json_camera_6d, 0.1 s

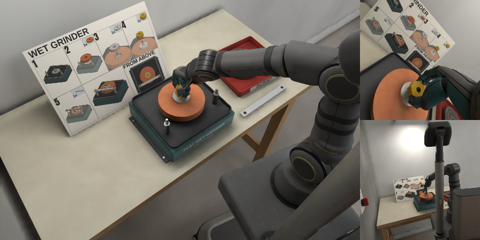R 6 -92 959, -2 60 80, -50 -70 51, 33, tips 13 18 104, 20 63 105, 5 63 105. Base. Camera 881, 2 -58 -81
{"arm": {"position": [0.006, -0.092, 0.959], "rotation": [-0.868, 0.390, -0.308, -0.497, -0.703, 0.509], "gripper": 0.033, "thumb": [0.013, 0.018, 0.104], "index": [0.020, 0.063, 0.105], "middle": [0.005, 0.063, 0.105]}, "base": [0.000, 0.000, 0.000]}

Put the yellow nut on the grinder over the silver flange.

{"arm": {"position": [0.006, -0.092, 0.960], "rotation": [-1.000, -0.005, -0.015, -0.005, -0.810, 0.587], "gripper": 0.018, "thumb": [0.015, 0.042, 0.097], "index": [0.019, 0.048, 0.102], "middle": [0.004, 0.048, 0.100]}, "base": [0.000, 0.000, 0.000]}
